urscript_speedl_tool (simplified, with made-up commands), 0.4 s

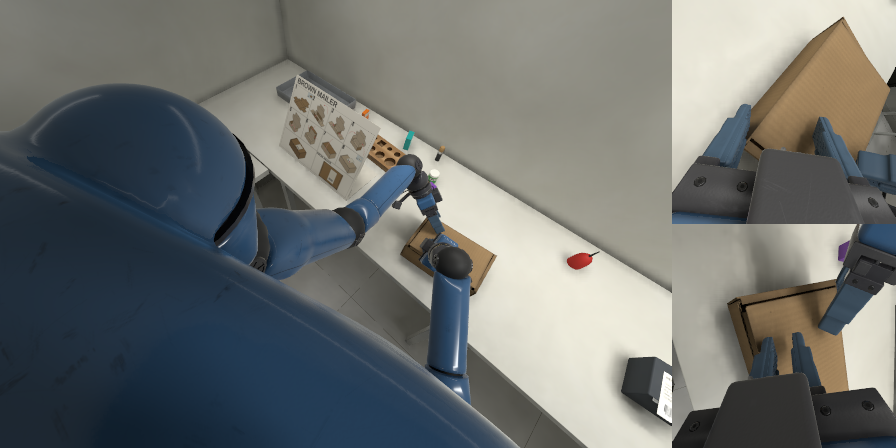R 287 723 335, 13 82 56, 57 -53 63, 20. L 339 749 437, 54 72 -43, -16 -42 -89, 71. Base. Camera 841, 0 87 50, 100 0 0

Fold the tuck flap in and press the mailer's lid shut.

right: speedl(in_tool([-0.009, -0.021, 0.035, 0.00, 0.00, 0.00]), a=5)
right: rq_move(202)
left: speedl(in_tool([0.000, 0.000, 0.000, 0.00, 0.00, 0.00]), a=5)
left: rq_move(62)
set_base([0.000, 0.000, 0.000])
